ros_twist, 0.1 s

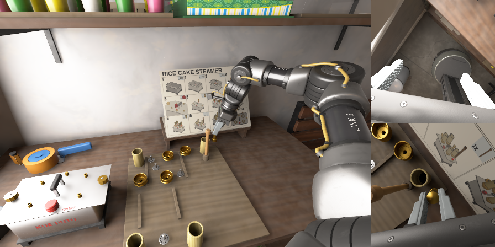R 567 -514 119, 23 21 -95, 70 -72 1, 21. L 361 395 281, 0 0 -100, 10 -99 0, 110. Base. Head -34 32. Camera 125 -51 541, 70 -48 -53, -56 -83 0

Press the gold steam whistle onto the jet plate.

right_twist: {linear: {x: -0.116, y: 0.079, z: 0.192}, angular: {x: 0.00, y: 0.00, z: 0.00}}
right_gripper: {position: 0.000}
left_twist: {linear: {x: 0.000, y: 0.000, z: 0.000}, angular: {x: 0.00, y: 0.00, z: 0.00}}
left_gripper: {position: 0.110}
cmd_vel: {linear: {x: 0.000, y: 0.000}, angular: {z: 0.00}}
head: {pan: 0.00, tilt: 0.00}
